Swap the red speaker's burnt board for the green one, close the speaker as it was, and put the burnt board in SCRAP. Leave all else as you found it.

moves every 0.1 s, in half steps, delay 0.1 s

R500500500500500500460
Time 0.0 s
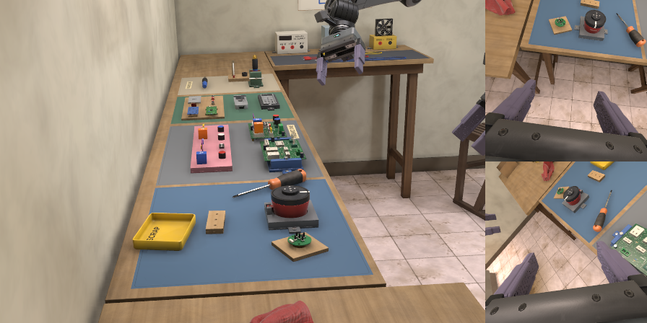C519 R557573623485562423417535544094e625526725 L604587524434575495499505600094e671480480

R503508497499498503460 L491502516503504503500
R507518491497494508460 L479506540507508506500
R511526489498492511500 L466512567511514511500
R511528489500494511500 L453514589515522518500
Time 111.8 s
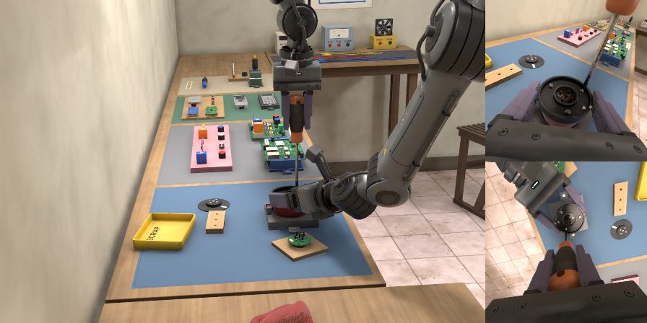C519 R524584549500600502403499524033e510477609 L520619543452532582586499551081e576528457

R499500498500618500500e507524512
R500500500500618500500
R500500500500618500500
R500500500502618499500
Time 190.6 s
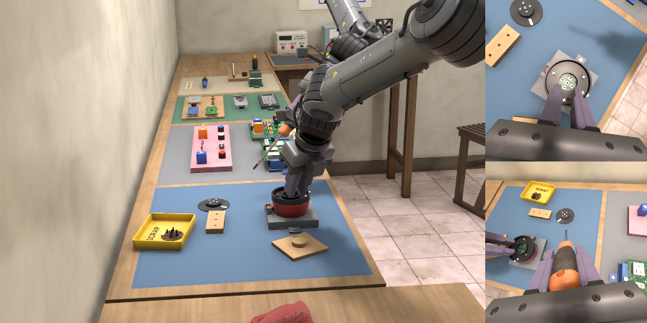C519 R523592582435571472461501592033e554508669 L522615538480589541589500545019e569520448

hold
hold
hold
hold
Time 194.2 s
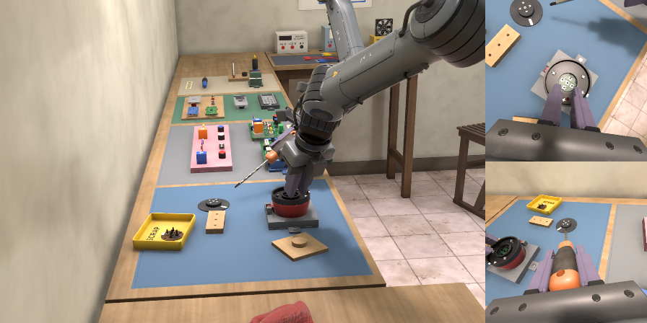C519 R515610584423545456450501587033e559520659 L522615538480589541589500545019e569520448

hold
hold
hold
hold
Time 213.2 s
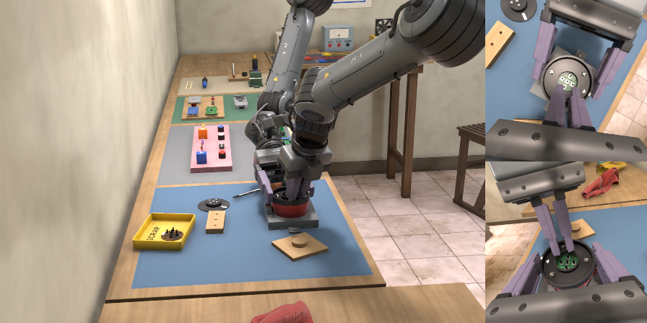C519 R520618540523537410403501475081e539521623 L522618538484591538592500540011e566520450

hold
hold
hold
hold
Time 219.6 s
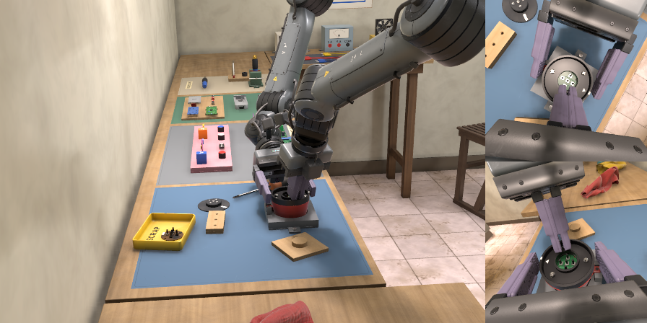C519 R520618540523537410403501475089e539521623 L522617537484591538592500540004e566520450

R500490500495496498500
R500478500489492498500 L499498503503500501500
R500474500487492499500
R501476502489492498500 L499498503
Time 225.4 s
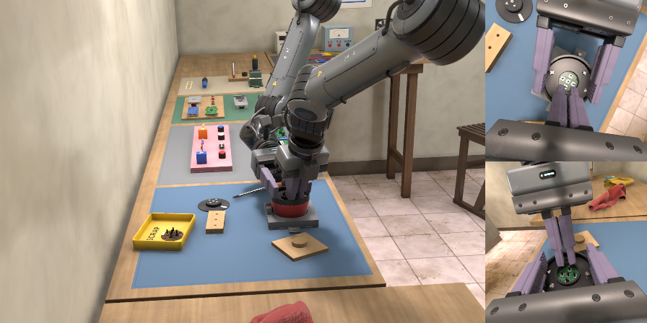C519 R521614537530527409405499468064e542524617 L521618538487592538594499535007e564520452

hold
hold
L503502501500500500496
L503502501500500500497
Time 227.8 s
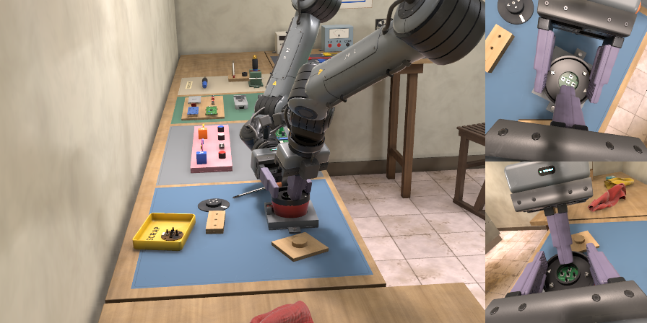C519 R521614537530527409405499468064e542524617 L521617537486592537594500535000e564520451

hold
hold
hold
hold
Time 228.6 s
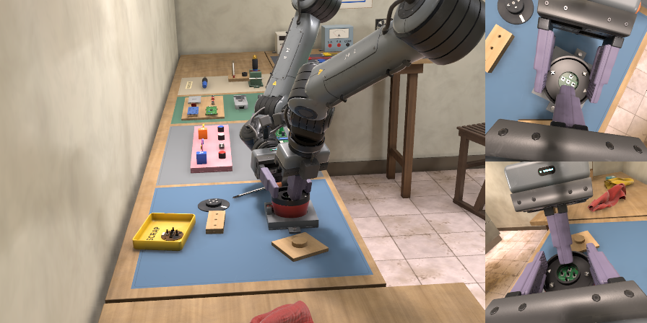C519 R521614538530527409405499468064e542524617 L521617537486592537594500535000e564520451

hold
hold
hold
hold
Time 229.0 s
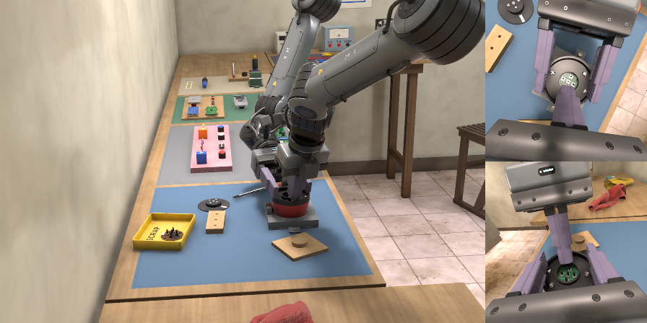C519 R521614537530527409405499468064e542524617 L521617537486592537594500535000e564520451

hold
hold
hold
hold
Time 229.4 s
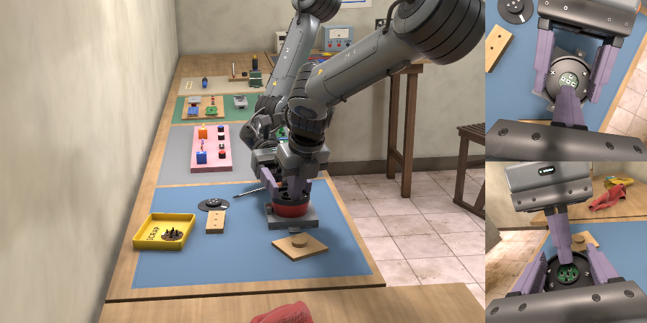C519 R521614537530527409405499468064e542524617 L521617538486592537594500535000e564520451

hold
hold
hold
hold
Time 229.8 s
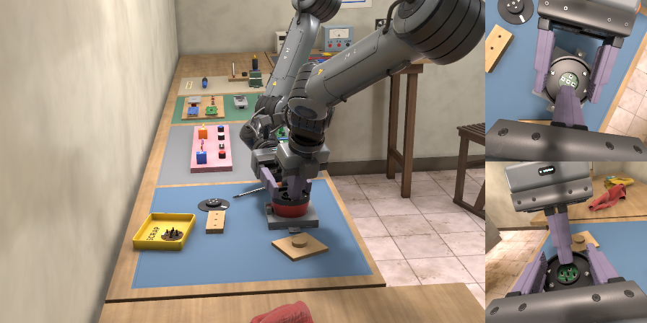C519 R521614537530527409405499468064e542524617 L521617538486592537594500535000e564520451

hold
L502500499500500500514
R500502500
R502504499
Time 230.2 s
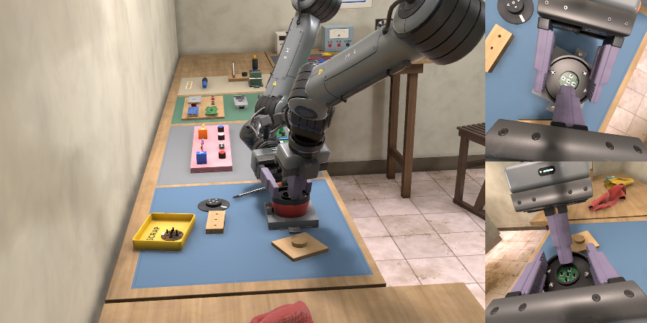C519 R521614538530527409405499468064e542524617 L522617537486592537594500535000e564520451

R502506499 L501498502
R501508502
R501510502
R501512502
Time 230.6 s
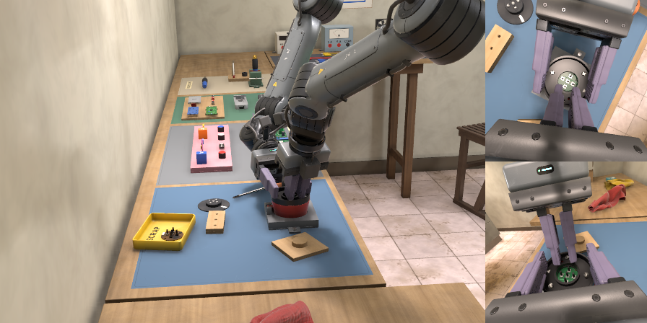C519 R521614537530526408405499468064e544525616 L522617538486592537594500535014e564520451

hold
R503512503
hold
hold
hold
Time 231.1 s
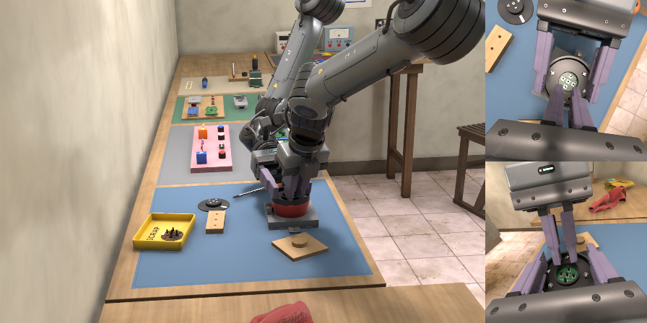C519 R521614537531525408405498468064e544525615 L522617538486592537594500535014e564520451

hold
hold
hold
hold
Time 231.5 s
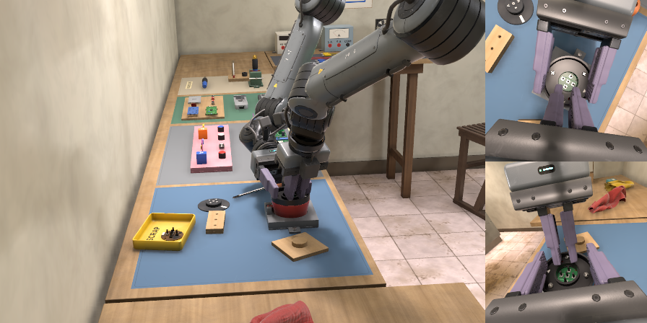C519 R521614537531525408405498468064e544525615 L522617538486592537594500535014e564520451

hold
hold
hold
hold
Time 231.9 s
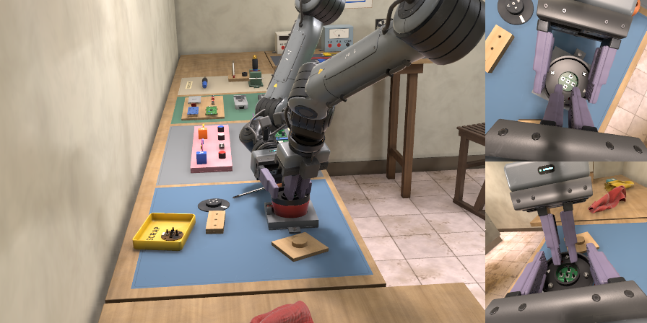C519 R521614537531525408405498468064e544525615 L522617538486592537594500535014e564520451

hold
hold
hold
L500498500497504499505
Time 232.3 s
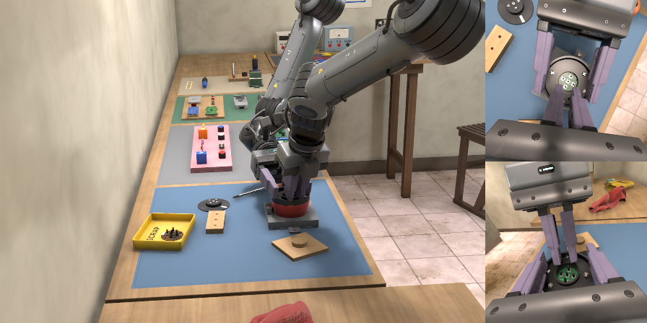C519 R521614537531525408405498468064e544525615 L522617538486592537594500535014e564520451

L500496500495508498500
L499496503495510498500
L501498502495510498500
hold
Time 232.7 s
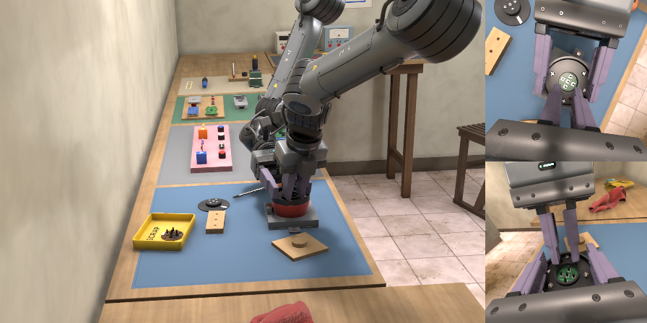C519 R521614537531525408405498468064e544525615 L521616538490593535596500529019e561519453

hold
hold
hold
hold
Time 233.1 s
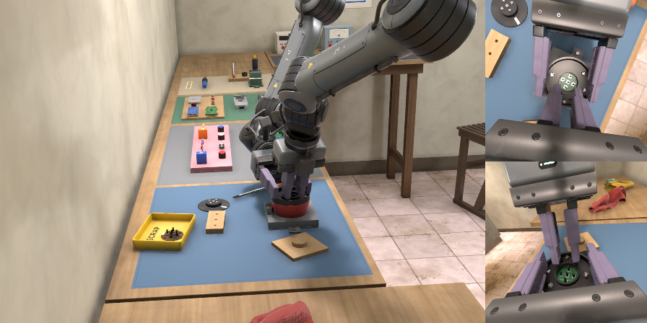C519 R521614537531525408405498468064e544525615 L521616538490593534596500528019e561519453

hold
hold
L503500503
hold
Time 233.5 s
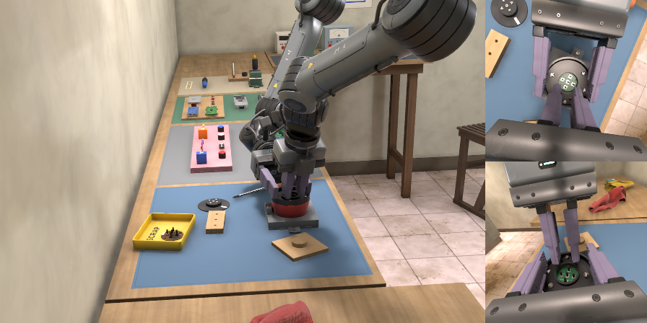C519 R521614537531525408405498468064e544525615 L521616538490593534596500528019e561519453

L503502501
hold
hold
hold
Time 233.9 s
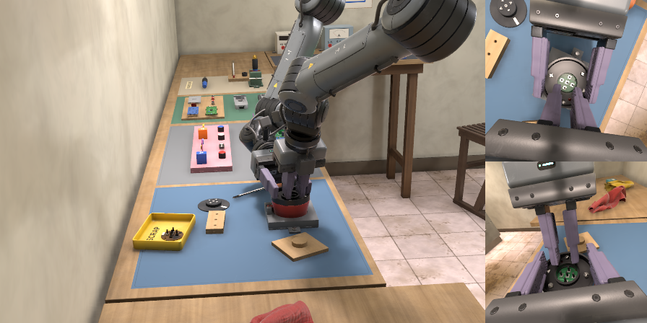C519 R521614537531525408405498468064e544525615 L521616538490593534596500528019e561519453

hold
hold
hold
hold
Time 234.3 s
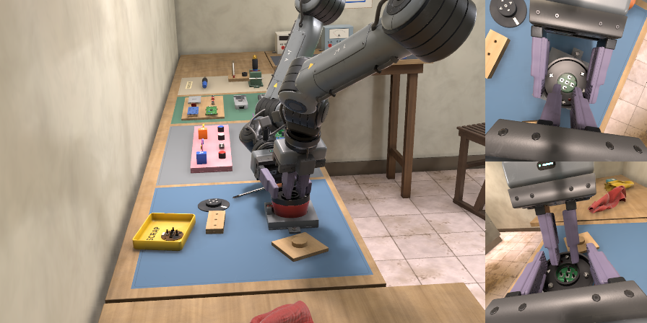C519 R521614537531525408405498468064e544525615 L521616538490593534596500528019e561519453

hold
hold
hold
hold
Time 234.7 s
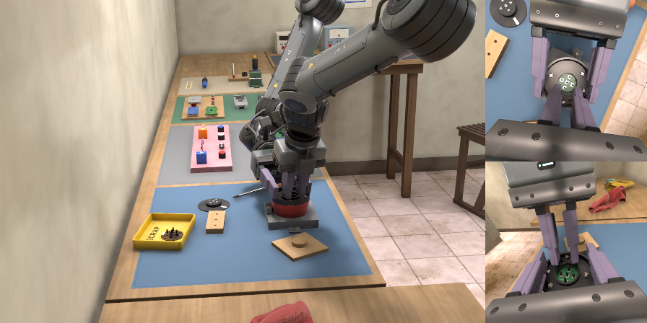C519 R521614537531525408405498468064e544525615 L521616538490593534596500528019e561519453

hold
hold
hold
hold
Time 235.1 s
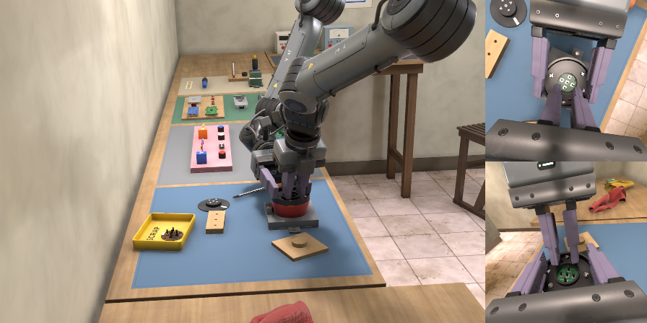C519 R521614537531525408405498468064e544525615 L521616538490593534596500528019e561519453

hold
hold
hold
hold
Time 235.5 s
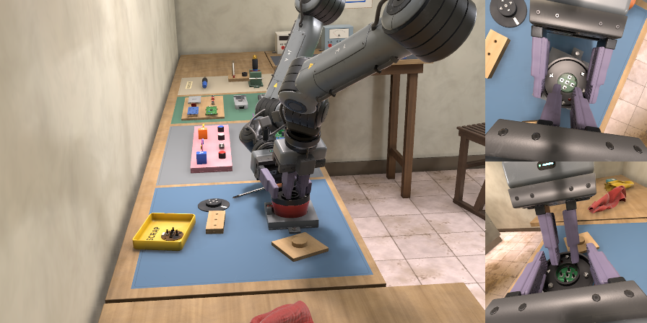C519 R521614537531525408405498468064e544525615 L521616538490593534596500528019e561519453

hold
hold
hold
hold
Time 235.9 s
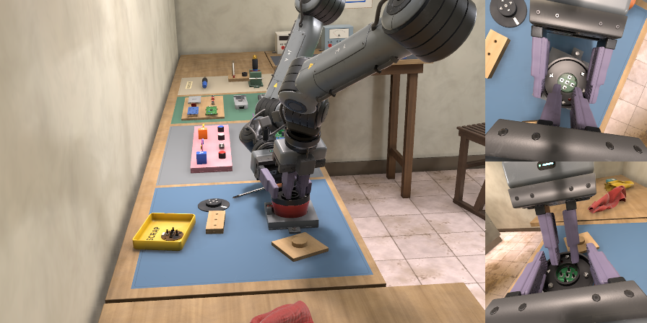C519 R521614537531525408405498468064e544525615 L521616538490593534596500528019e561519453

hold
hold
hold
hold
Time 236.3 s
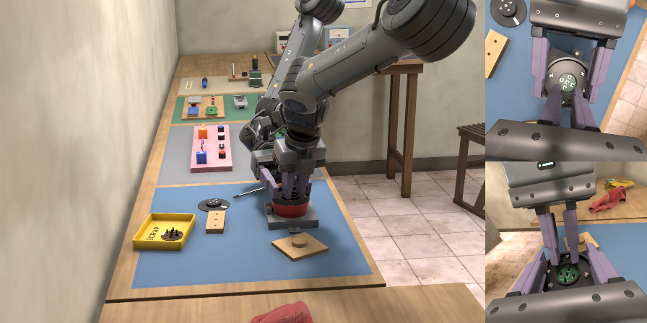C519 R521614537531525408405498468064e544525615 L521616538490593534596500528019e561519453

hold
hold
hold
hold
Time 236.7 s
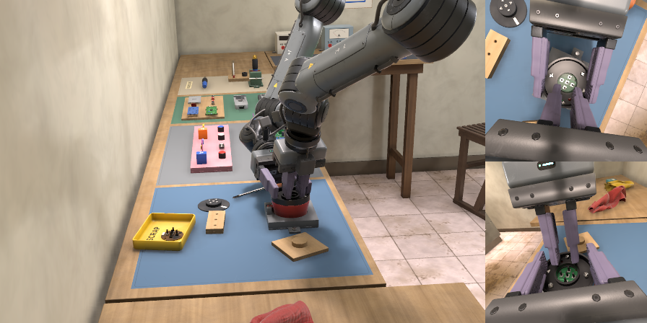C519 R521614537531525408405498468064e544525615 L521616538490593534596500528019e561519453

hold
hold
hold
hold
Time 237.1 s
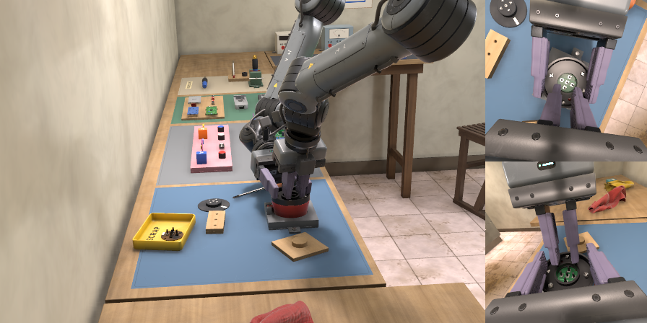C519 R521614537531525408405498468064e544525615 L521616538490593534596500528019e561519453

hold
hold
hold
hold
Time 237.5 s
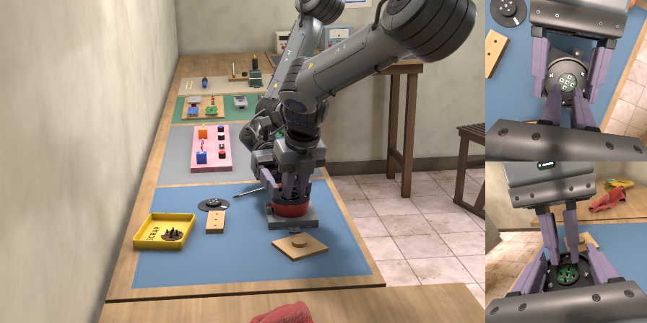C519 R521614537531525408405498468064e544525615 L521616538490593534596500528019e561519453

hold
hold
hold
hold
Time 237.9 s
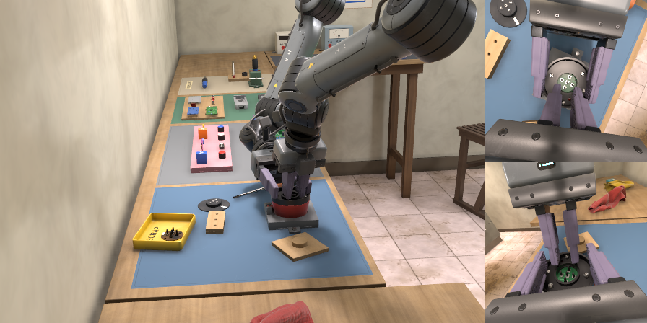C519 R521614537531525408405498468064e544525615 L521616538490593534596500528019e561519453

hold
hold
hold
hold
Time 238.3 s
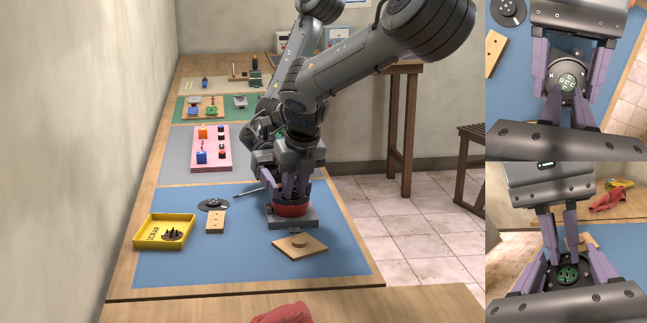C519 R521614537531525408405498468064e544525615 L521616538490593534596500528019e561519453

hold
hold
hold
hold
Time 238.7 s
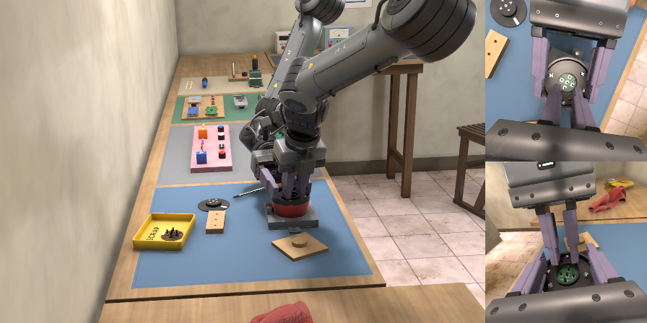C519 R521614537531525408405498468064e544525615 L521616538490593534596500528019e561519453

hold
hold
hold
hold
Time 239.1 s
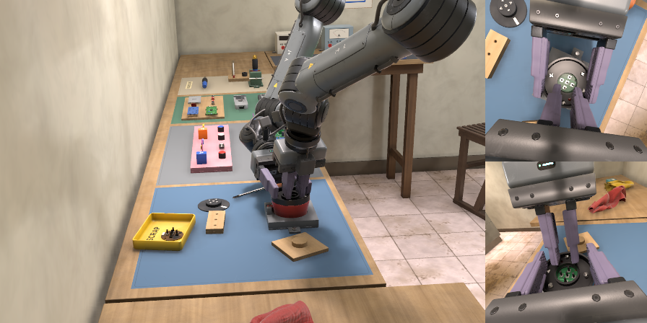C519 R521614537531525408405498468064e544525615 L521616538490593534596500528019e561519453

hold
hold
hold
hold
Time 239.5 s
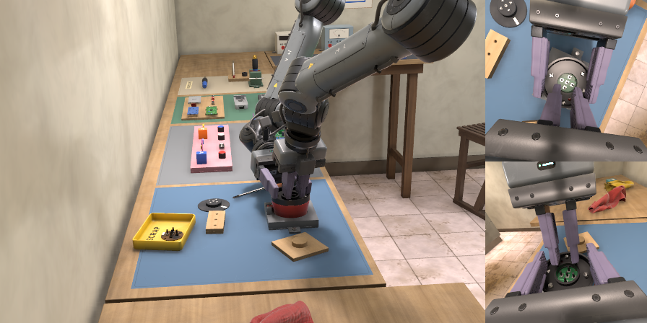C519 R521614537531525408405498468064e544525615 L521616538490593534596500528019e561519453

hold
hold
hold
hold
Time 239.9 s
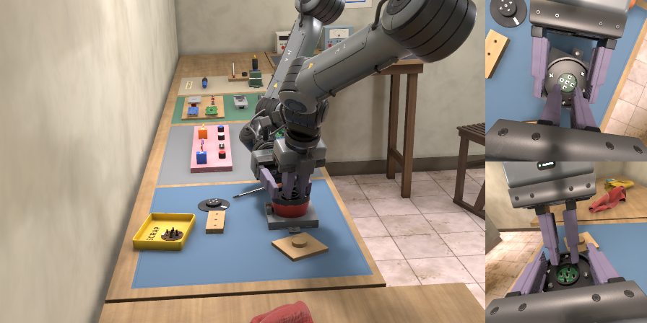C519 R521614537531525408405498468064e544525615 L521616538490593534596500528019e561519453

hold
hold
hold
hold
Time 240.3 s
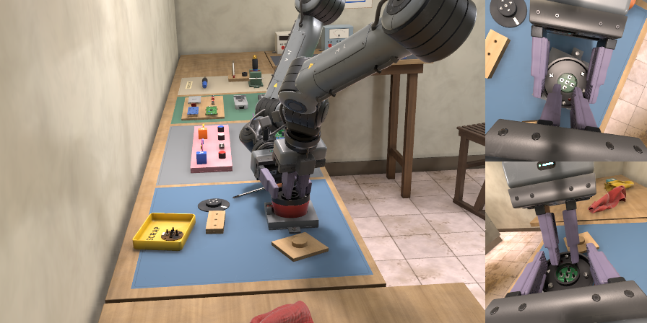C519 R521614537531525408405498468064e544525615 L521616538490593534596500528019e561519453

hold
hold
hold
hold
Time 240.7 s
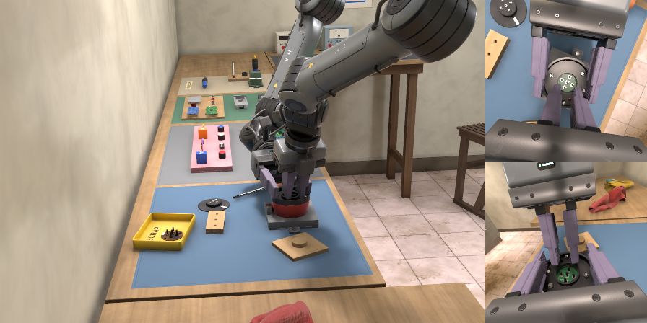C519 R521614537531525408405498468064e544525615 L521616538490593534596500528019e561519453

hold
hold
hold
hold
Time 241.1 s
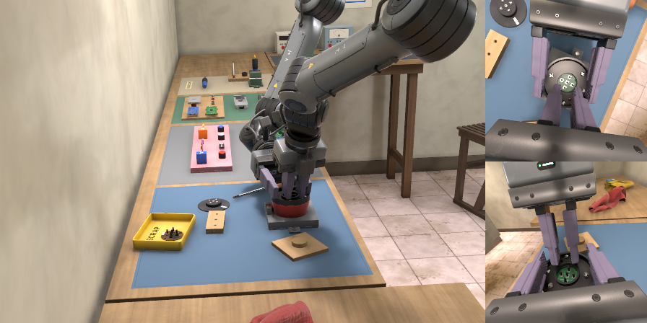C519 R521614537531525408405498468064e544525615 L521616538490593534596500528019e561519453

hold
hold
hold
hold
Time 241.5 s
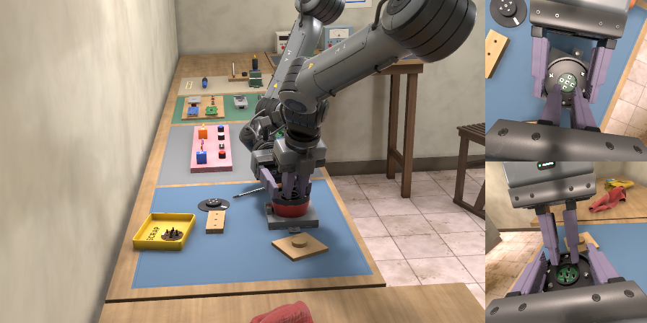C519 R521614537531525408405498468064e544525615 L521616538490593534596500528019e561519453

hold
hold
hold
hold
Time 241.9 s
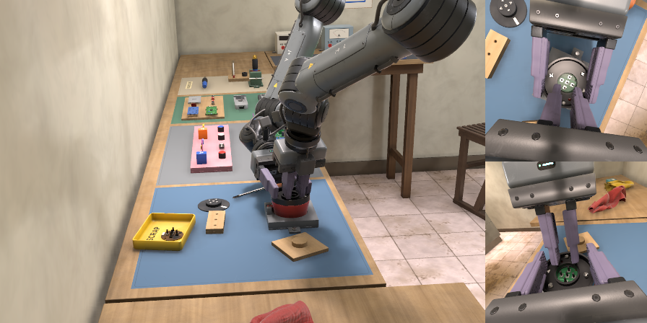C519 R521614537531525408405498468064e544525615 L521616538490593534596500528019e561519453

hold
hold
hold
hold
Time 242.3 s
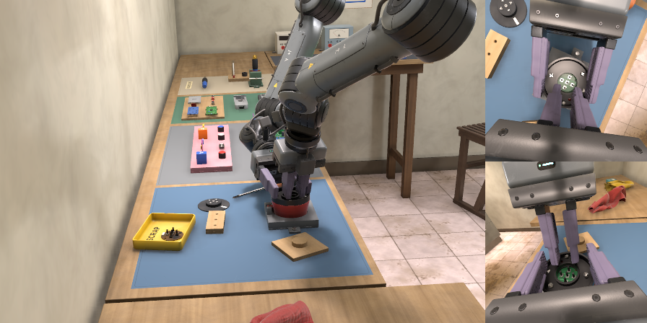C519 R521614537531525408405498468064e544525615 L521616538490593534596500528019e561519453

hold
hold
hold
hold
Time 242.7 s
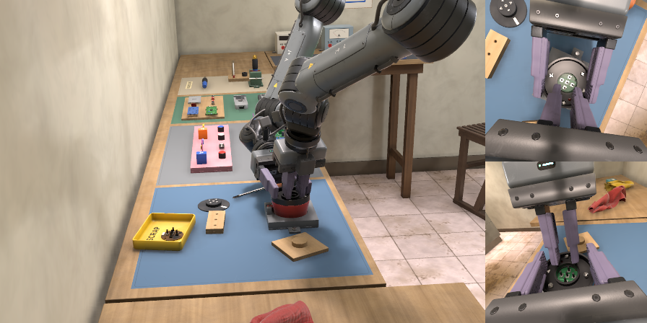C519 R521614537531525408405498468064e544525615 L521616538490593534596500528019e561519453

hold
hold
hold
hold
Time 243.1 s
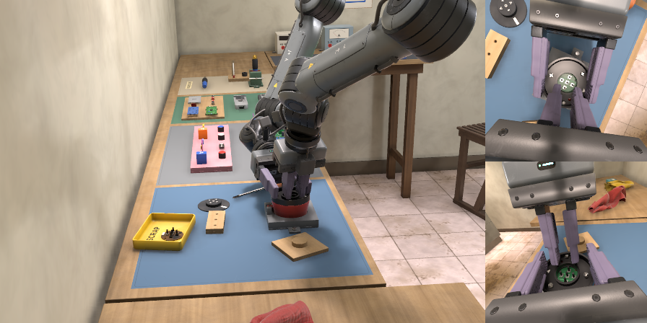C519 R521614537531525408405498468064e544525615 L521616538490593534596500528019e561519453

hold
hold
hold
hold
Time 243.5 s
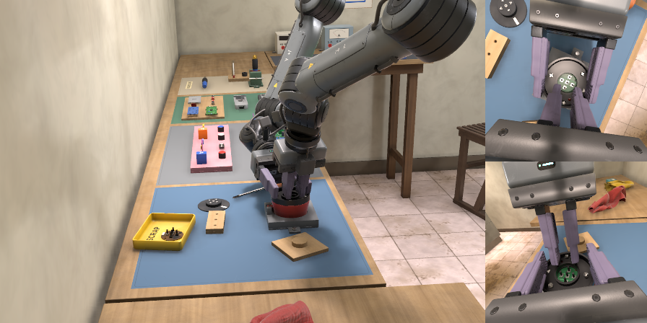C519 R521614537531525408405498468064e544525615 L521616538490593534596500528019e561519453

hold
hold
hold
hold
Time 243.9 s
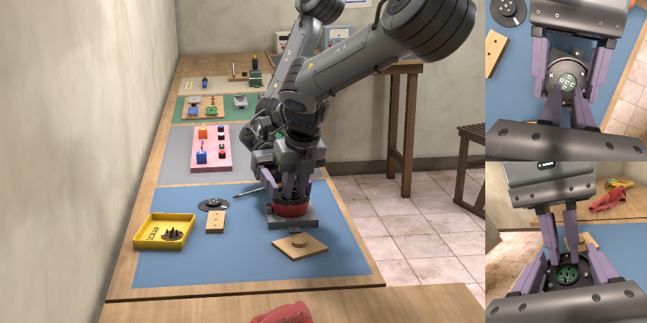C519 R521614537531525408405498468064e544525615 L521616538490593534596500528019e561519453

hold
hold
hold
hold
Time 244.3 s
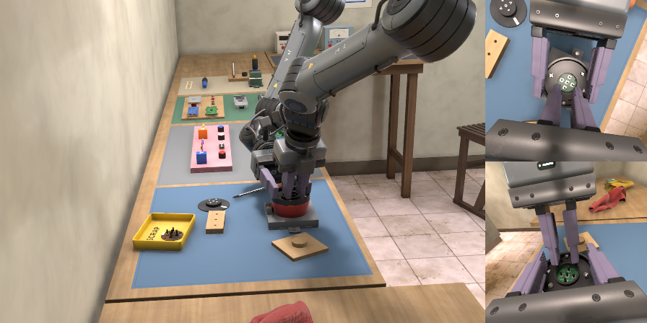C519 R521614537531525408405498468064e544525615 L521616538490593534596500528019e561519453

hold
hold
hold
R501488502504502499492 L502478499503500501500
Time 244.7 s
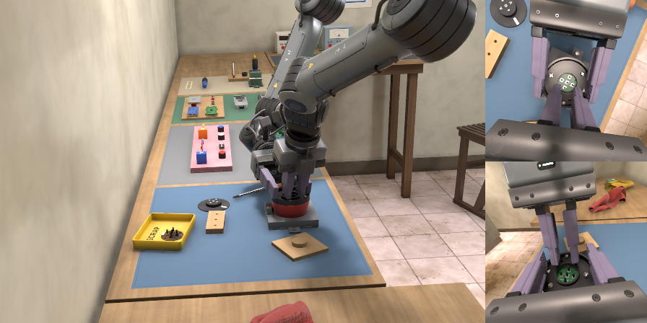C519 R521614537531525408405498468064e544525615 L521616538490593534596500528019e561519453

R501468508504506499500 L503460497505498502500
R497466531507526497500 L502464489517488506500
R498478556515546494500 L505476481530480512500
R505490573518560491500e513462632 L515484477536476514500
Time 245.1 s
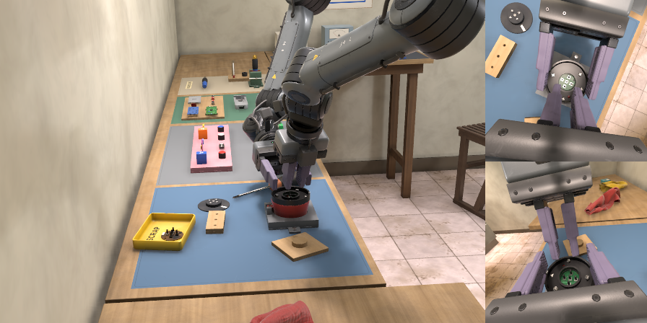C519 R520609542518530406402501481062e536516636 L521609536485589542594500533019e567516443

R503500580520566490500e543478621 L511486474536476516500
R501504585522568489500 L506488476532478515500
R500504588522568491500 L503490481526482511500
R501506590522568491500 L502494489516490507500
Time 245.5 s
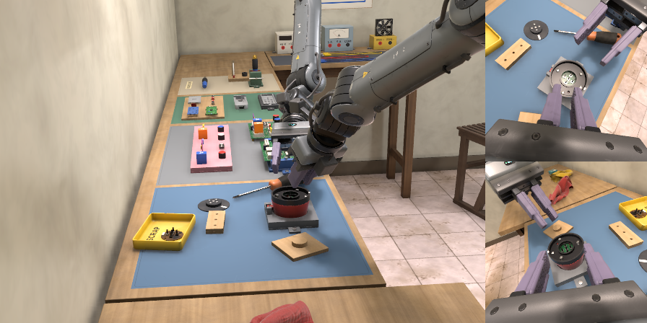C519 R521609560475545414405508531056e546512659 L524606531467574558587500549019e581514435

R502508592522568491500
R503510591522568491500
R505512590520566492500
R508522570515550494500
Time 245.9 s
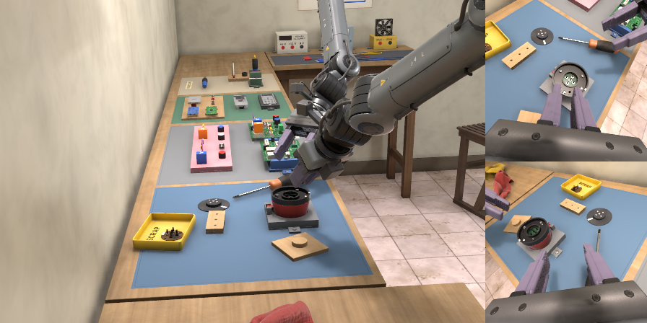C519 R521611582439561450438503578056e559513668 L524606530464571561586500551019e582514434

R506534543511532496500
R499526520506516498500
hold
hold
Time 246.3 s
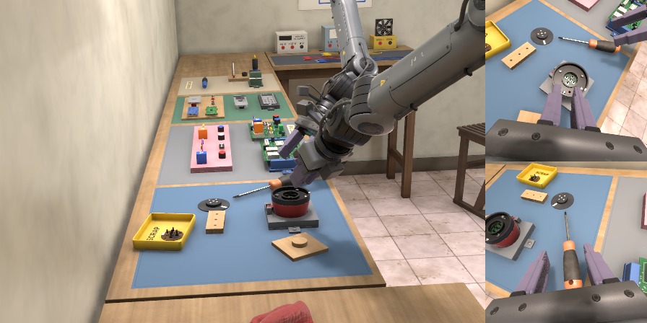C519 R522615589434565462450500587056e563516666 L524606530464571560586500551019e582514434

hold
hold
hold
R500502500
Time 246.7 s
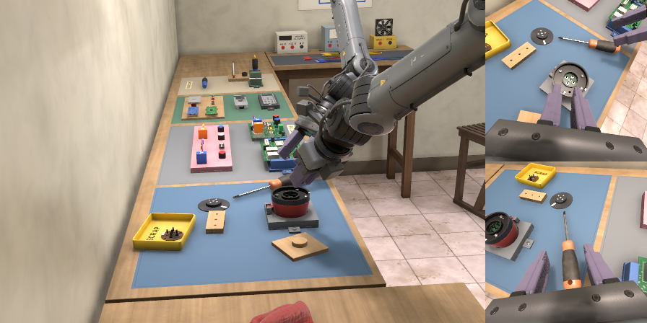C519 R522615588434565462450500587056e563516666 L524606530464571561586500551019e582514434

R499502498 L497500499
hold
hold
hold
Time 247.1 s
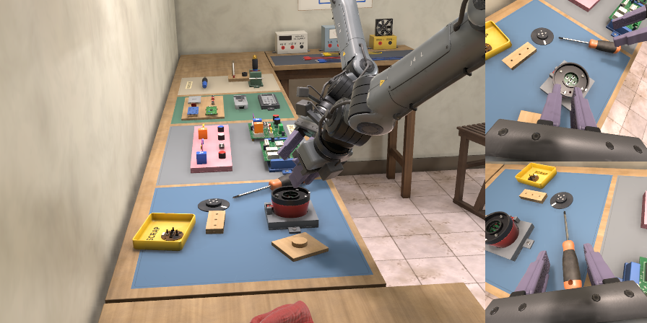C519 R522616588434565462450500587056e562516666 L524606530464571561586500551019e582514434

hold
hold
hold
hold
